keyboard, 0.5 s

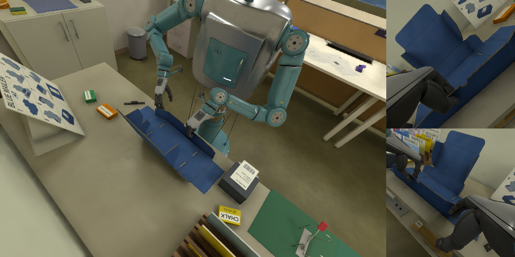R -45 673 706, 33 93 -17, -48 2 -88, 65, tips 15 6 124, 21 87 125, 4 87 125. L 87 671 517, -7 100 -6, 69 9 72, 0, tips 15 -36 123, 21 -47 124, 5 -47 123. Base. Camera 728, 11 77 63, 99 -15 0

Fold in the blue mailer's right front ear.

R> d12 r3 s77
